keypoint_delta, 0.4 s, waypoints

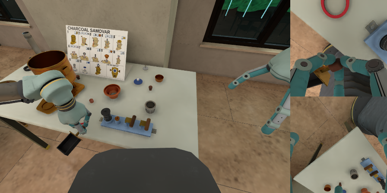R 305 259 214, 0 100 0, -100 0 -9, 142, tips 0 -82 147, 71 41 147, -71 41 147. L -264 496 275, 0 100 0, 51 0 86, 12, tips 0 12 144, 14 -7 145, -14 -7 145. Base. Camera 572, 0 74 67, 100 0 0

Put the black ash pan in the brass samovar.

R500500500 L489497596515500490484500509t500495498i466507476m535509474 B500500500
